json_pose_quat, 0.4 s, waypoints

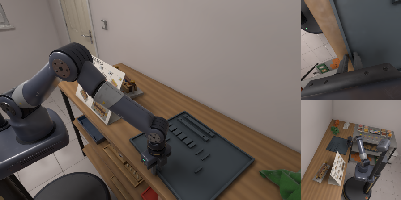R 361 -488 21, 0 0 -100, 99 -10 0, 20. Base. Camera 70 -781 649, 55 61 -57, 74 -67 0
{"arm": {"position": [0.361, -0.488, 0.021], "rotation": [0.000, -0.742, -0.670, 0.001], "gripper": 0.020}, "base": [0.000, 0.000, 0.000]}

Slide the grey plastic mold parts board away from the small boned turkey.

{"arm": {"position": [0.362, -0.489, 0.021], "rotation": [0.001, -0.741, -0.672, -0.003], "gripper": 0.000}, "base": [0.000, -0.001, 0.000]}
